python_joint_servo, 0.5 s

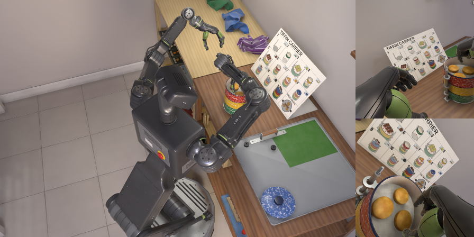R joints 109 0 -102 80 77 -100 101, 513 14 993, -9 -16 -98, 88 -48 0, 32, tips 15 14 124, 15 79 125, 6 43 73, -10 41 62, -22 39 58. L joints 75 41 -33 58 97 -90 -19, 587 280 1069, -14 -44 -89, -77 62 -18, 60, tips 15 -9 125, 21 -85 125, 4 -84 125, -12 -85 122, -27 -87 109. Torso joints 369. Base. Camera -470 -662 2286, 38 47 -80, 74 -67 -4
right.servo_j([1.898, -0.003, -1.785, 1.396, 1.348, -1.750, 1.768])
right.gripper.move(0.032)
right.move_thumb(0.015, 0.014, 0.124)
right.move_index(0.015, 0.079, 0.125)
right.move_middle(0.006, 0.043, 0.073)
right.move_ring(-0.010, 0.041, 0.062)
right.move_little(-0.022, 0.039, 0.058)
left.servo_j([1.317, 0.724, -0.583, 1.012, 1.697, -1.573, -0.337])
left.gripper.move(0.060)
left.move_thumb(0.015, -0.009, 0.125)
left.move_index(0.021, -0.085, 0.125)
left.move_middle(0.004, -0.084, 0.125)
left.move_ring(-0.012, -0.085, 0.122)
left.move_little(-0.027, -0.087, 0.109)
torso.move(0.369)
base.move(0.000, 0.000, 0.000)

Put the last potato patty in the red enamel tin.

right.servo_j([1.979, -0.034, -1.724, 1.280, 1.394, -1.809, 1.652])
right.gripper.move(0.033)
right.move_middle(0.006, 0.043, 0.074)
right.move_ring(-0.010, 0.041, 0.065)
right.move_little(-0.021, 0.039, 0.060)
left.servo_j([1.320, 0.722, -0.584, 1.010, 1.696, -1.574, -0.336])
left.move_thumb(0.015, -0.009, 0.124)
left.move_middle(0.004, -0.085, 0.125)
left.move_ring(-0.012, -0.086, 0.122)
left.move_little(-0.027, -0.086, 0.109)
torso.move(0.368)
